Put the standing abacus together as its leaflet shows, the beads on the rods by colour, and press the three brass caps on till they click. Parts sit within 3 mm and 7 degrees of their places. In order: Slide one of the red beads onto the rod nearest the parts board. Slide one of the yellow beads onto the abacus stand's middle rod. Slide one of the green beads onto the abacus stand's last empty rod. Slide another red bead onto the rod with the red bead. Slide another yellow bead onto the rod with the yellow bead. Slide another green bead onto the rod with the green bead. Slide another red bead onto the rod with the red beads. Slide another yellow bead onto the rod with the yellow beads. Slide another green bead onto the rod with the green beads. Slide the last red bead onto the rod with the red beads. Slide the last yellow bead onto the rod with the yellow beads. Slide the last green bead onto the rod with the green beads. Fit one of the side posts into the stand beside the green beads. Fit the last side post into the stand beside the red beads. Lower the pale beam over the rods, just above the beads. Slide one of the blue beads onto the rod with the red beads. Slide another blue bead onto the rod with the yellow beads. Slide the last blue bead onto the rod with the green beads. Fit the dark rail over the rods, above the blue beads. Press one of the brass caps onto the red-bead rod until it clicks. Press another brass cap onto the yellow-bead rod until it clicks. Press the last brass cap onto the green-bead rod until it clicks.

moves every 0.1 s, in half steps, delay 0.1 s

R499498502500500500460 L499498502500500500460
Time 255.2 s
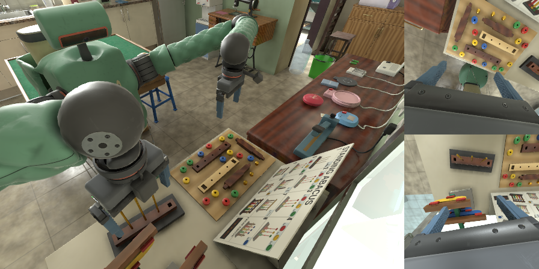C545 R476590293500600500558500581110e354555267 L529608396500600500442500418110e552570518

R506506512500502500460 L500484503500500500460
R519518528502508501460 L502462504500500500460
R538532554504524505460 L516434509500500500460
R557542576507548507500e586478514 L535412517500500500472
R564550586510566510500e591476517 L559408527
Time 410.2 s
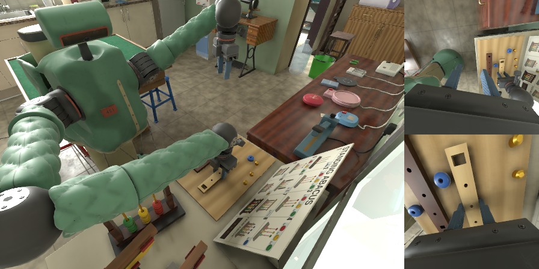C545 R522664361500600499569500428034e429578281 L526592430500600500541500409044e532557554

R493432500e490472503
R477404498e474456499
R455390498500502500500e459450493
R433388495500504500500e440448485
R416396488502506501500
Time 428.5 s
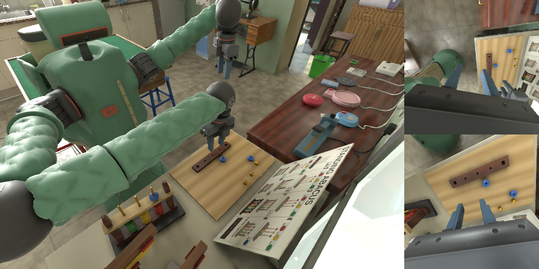C545 R521636373499600500581501558037e432575284 L526592430500600500541500409044e532557554

R542584541
R523578526
R509558509
R502538501e512524504
R497518500
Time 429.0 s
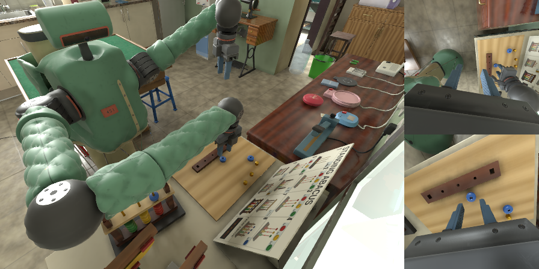C545 R527653379499600500581501558037e441584288 L526592430500600500541500409044e532557554

hold
hold
hold
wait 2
R497496498
hold
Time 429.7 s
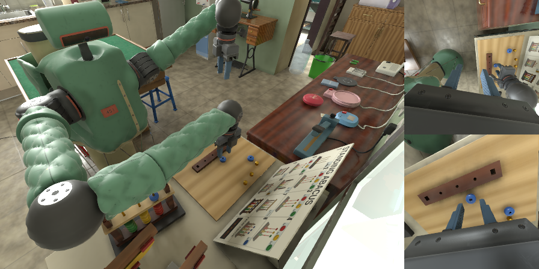C545 R527655380500600500581500558037e442584288 L526592430500600500541500409044e532557554

hold
hold
R498512499500500500504
R496526499
R496532499
R497528500
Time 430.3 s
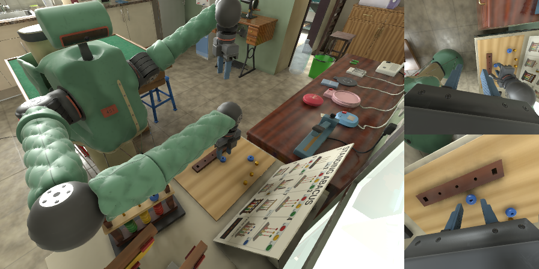C545 R527658379499600500581501558041e442587288 L526592430500600500541500409044e532557554

R497524500
R497522500
R498512499
hold
hold
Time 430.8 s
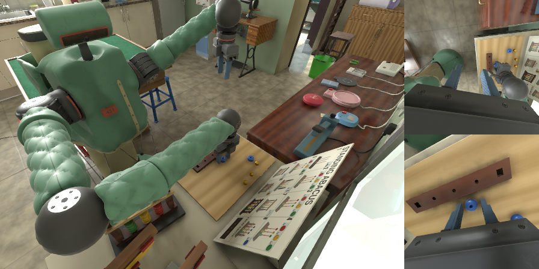C545 R527664379499600500581501558041e443590288 L526592430500600500541500409044e532557554

hold
R497496500500500497460
hold
R497498500500500500500
hold
hold
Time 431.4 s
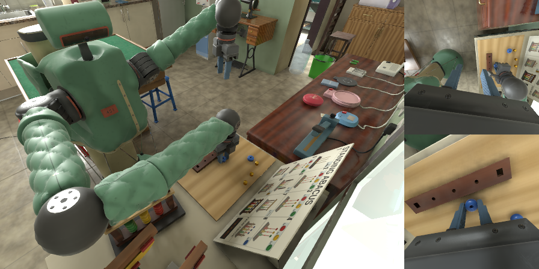C545 R527664379500600500581500558027e442589288 L525592430500600500541500409044e532557554

hold
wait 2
R498492499
R497486500
R496466499
R494440498
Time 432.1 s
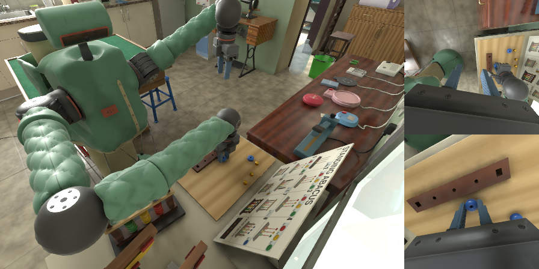C545 R527661379500600500581500558026e442588288 L526592430500600500541500409044e532557554

R485410487e480460493
R467392470e459450481
R450384450e437448468
R433396439e422460458
R422408426e410470451
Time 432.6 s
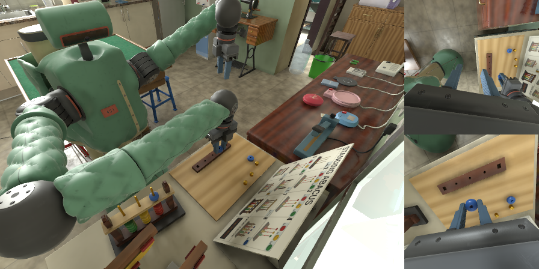C545 R518636371501600500581500558026e429575281 L525592430500600500541500409044e532557554

R414420420e401476450
R409428414e392486449
R409438414e391492453
R407444410e386500454
R405452409e382504459
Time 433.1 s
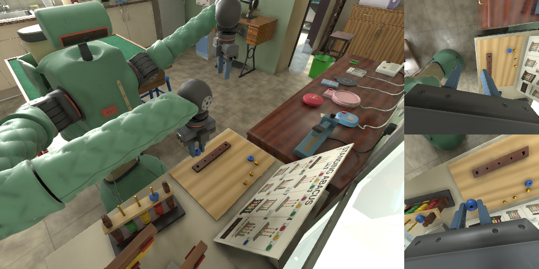C545 R498620351501600500581500558026e405571270 L525592430500600500541500409044e532557554

R402458407e378514461
R402464407e373520465
R401470404e371524471
R400480406e374532478
R407492410e382536484
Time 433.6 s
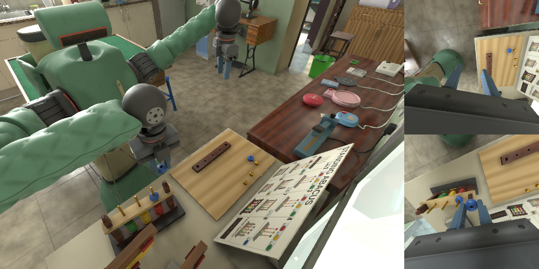C545 R474611328501600500581500558026e372573261 L525592430500600500541500409044e532558555

R419506421
R443516445
R472524473
R492520494
R499510502
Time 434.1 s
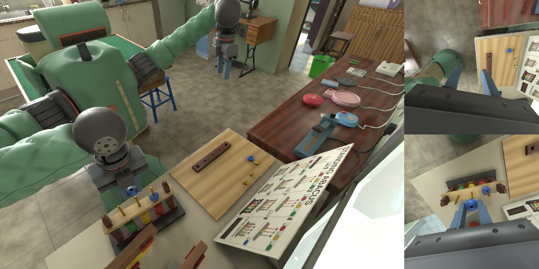C545 R459614313500600500581500558026e348582258 L525592430500600500541500409044e532558555

hold
R499498502
hold
hold
hold
R500498503
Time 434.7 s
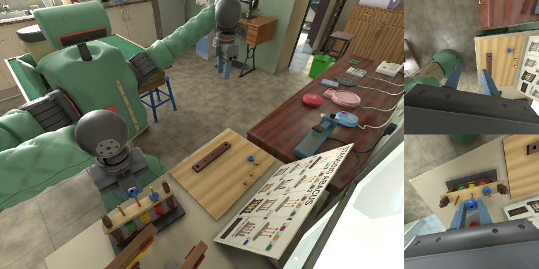C545 R459615313500600500581500558026e348582258 L525592430500600500541500409044e532558554

hold
hold
hold
R498510499
R500522497
R500528497
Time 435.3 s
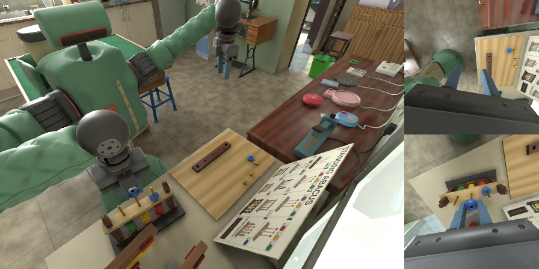C545 R459617313500600500581500558026e348583258 L525592430500600500541500409044e532558555

R498528499
R499544502e501516496
R499556502e501520496
R498554499e502518497
R498540499e501518496
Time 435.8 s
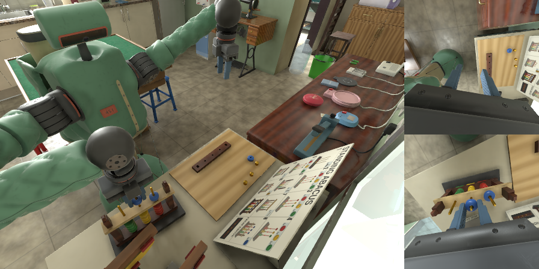C545 R459627313500600500581500558026e348586257 L525592430500600500541500409044e532558554

R499520502
hold
hold
hold
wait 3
R497496500
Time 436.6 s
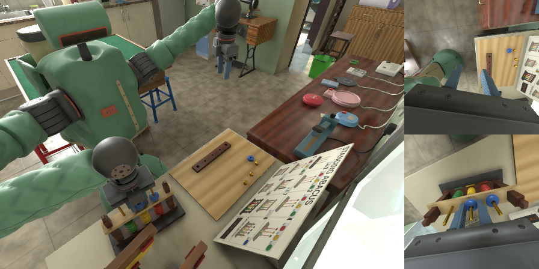C545 R459632313500600500581500558026e347588257 L525592430500600500541500409044e532558555

hold
hold
hold
R499498502500500500511
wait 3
R497484500
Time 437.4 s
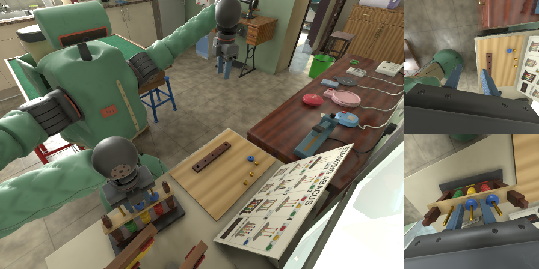C545 R459632313500600500581500558037e347588257 L525592430500600500541500409044e532558555

R499460502
R500436503
R502418504
R518424513e533462506
R546446532
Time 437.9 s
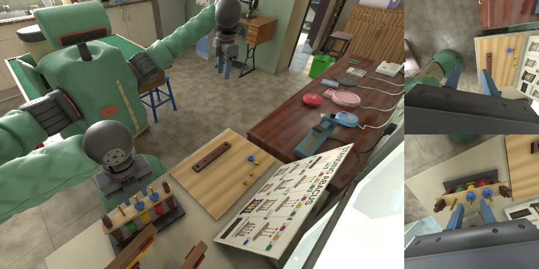C545 R461617314500600500581500558037e350583258 L525592430500600500541500409044e532558555

R577474554
R597490570e630470513
R605502576e637472520
R609506578e640474527
R607510577e639486531
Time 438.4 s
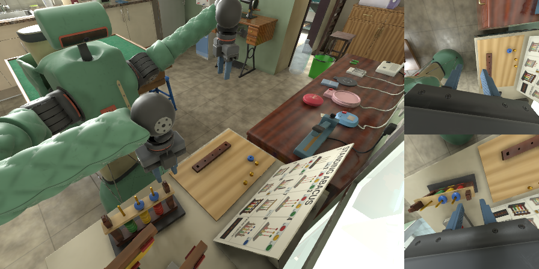C545 R482615329499600500581501558037e374575261 L526592430500600500541500409044e532558554

R605514576e634494535
R604520575e629498542
R605524573e628500548
R603526572e624506553
R603528572e620514555
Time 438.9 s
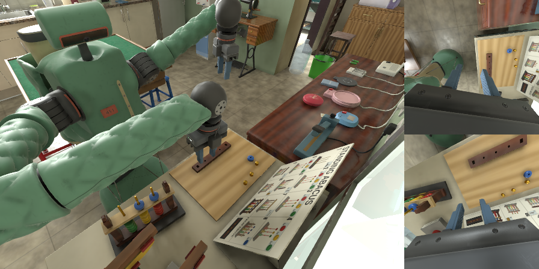C545 R510620348499600500581501558037e407571271 L526592430500600500541500409044e532558554

R605536573e620518562
R603538572e613520565
R600544570e608524568
R600550570
R595558564
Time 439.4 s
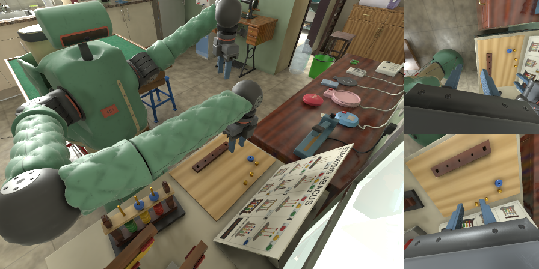C545 R537630367499600500581501558037e436574287 L526592430500600500541500409044e532557554

R589568562
R572576550
R549578534
R527566517
R511550505
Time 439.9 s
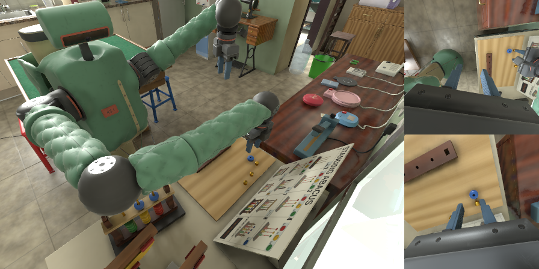C545 R556649381499600500581501558037e456584302 L526592430500600500541500409044e532557554

R500526500
R497510500
hold
R498498499
hold
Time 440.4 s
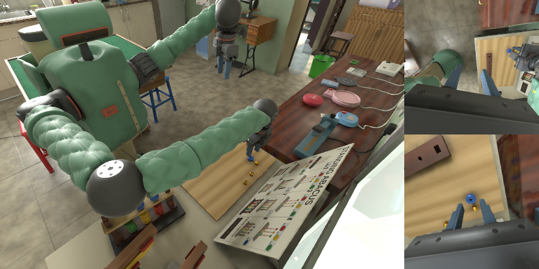C545 R557654381500600500581500558037e458588303 L525592430500600500541500409044e532557554

hold
hold
R497496498
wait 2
R496498499
hold
R496500499500500500504
R497510500e509506509
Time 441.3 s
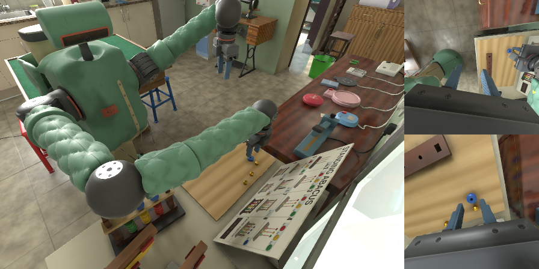C545 R557655381500600500581500558037e458588303 L526592430500600500541500409044e532557554

R496524502e508516506
R496530502
R497530500
R498524499
R497520500
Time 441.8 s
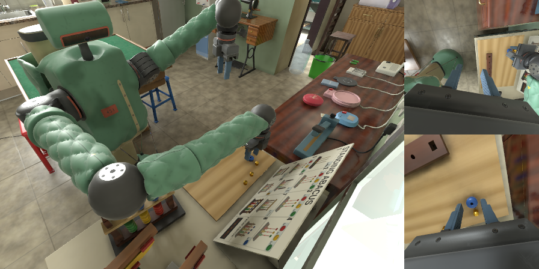C545 R557661381499600500581501558041e458590303 L526592430500600500541500409044e532557554

R496512499
hold
hold
hold
R498496499500500500460
hold
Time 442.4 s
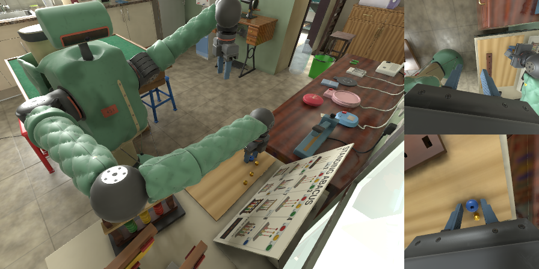C545 R557664381500600500581500558041e458592303 L525592430500600500541500409044e532557554

hold
hold
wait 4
R497494500
R497488500
R497470500
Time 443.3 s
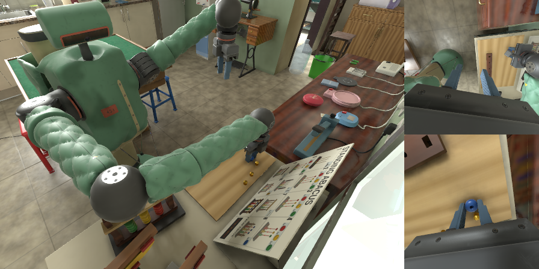C545 R557664381499600500581501558027e458592303 L526592430500600500541500409044e532557554

R496446499
R484420491
R463400476
R441396459e449448462
R423408449
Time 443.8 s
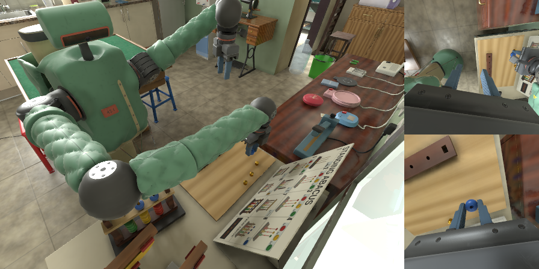C545 R553649379500600500581500558027e454585300 L526592430500600500541500409044e532557554

R410420440500500500500
R404430435
R402438434
R397444431e408484440
R396450429e404486442
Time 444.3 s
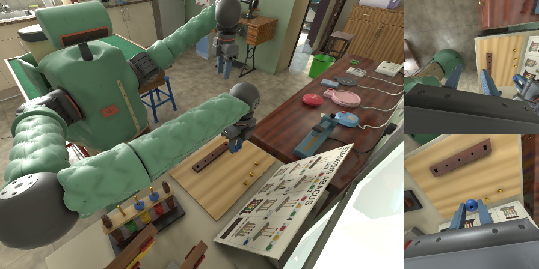C545 R532629364501600500581499558027e433574285 L525592430500600500541500409044e532557554

R394454428e400492445
R392458427e396500447
R394464428e394502453
R392466427e390508455
R392468427e387508460
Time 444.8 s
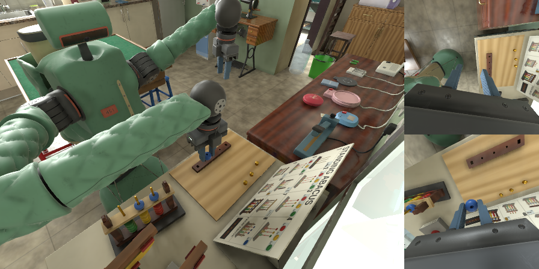C545 R506618346501600500581499558027e404571270 L525592430500600500541500409044e532557554

R391472426e384516463
R389474425e379520467
R391480426e382526474
R392482424e377524480
R392488424e377532485
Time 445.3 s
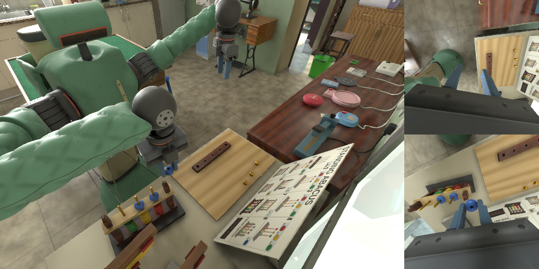C545 R476611325501600500581499558027e365575260 L525592430500600500541500409044e532558555

R391492426e376538489
R399502432e387542494
R417510444e408536499
R441518462
R473522483
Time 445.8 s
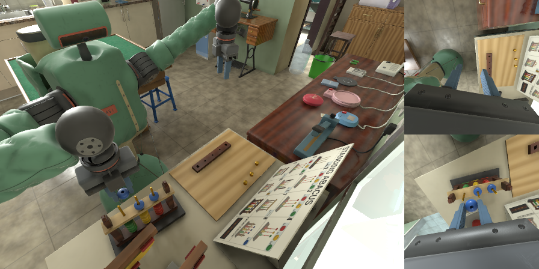C545 R453611309501600500581499558027e341583259 L525592430500600500541500409044e532558555

R492518497
R499508502
R499500502
hold
hold
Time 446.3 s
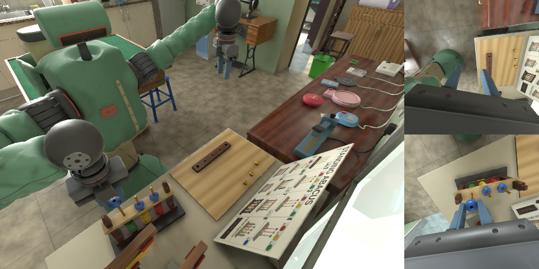C545 R450615307500600500581500558027e336586259 L525592430500600500541500409044e532557554

hold
hold
R502498504
hold
hold
hold
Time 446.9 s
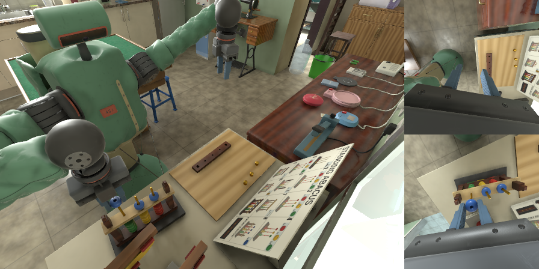C545 R450615307500600500581500558027e337586259 L525592430500600500541500409044e532557554

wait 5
R498512499
R500526497
R498532499
R500530500
R499542502e500514497
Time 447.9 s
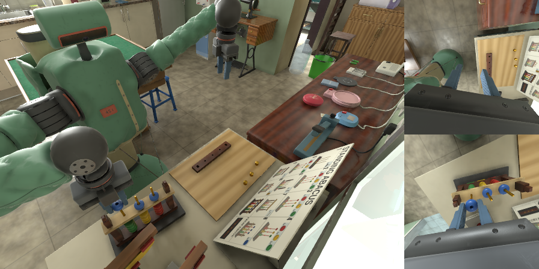C545 R450620307500600500581500558027e336588258 L525592430500600500541500409044e532558555

R499554502e500518497
R500556500e498520496
R499544502
R499524502
hold
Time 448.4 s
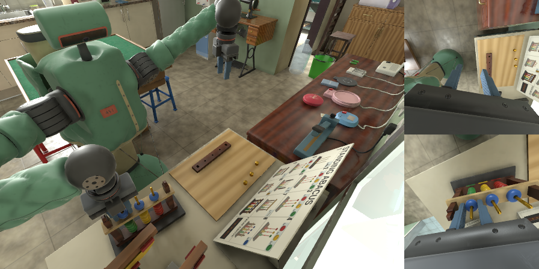C545 R450633307500600500581500558027e335592258 L525592430500600500541500409044e532558554

hold
hold
R499498502
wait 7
R499498502500500500510
hold
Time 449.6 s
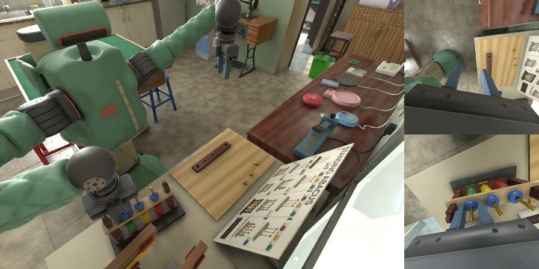C545 R450633307500600500581500558027e335592258 L525592430500600500541500409044e532558554

R499502502
hold
hold
R499482502
R499458502
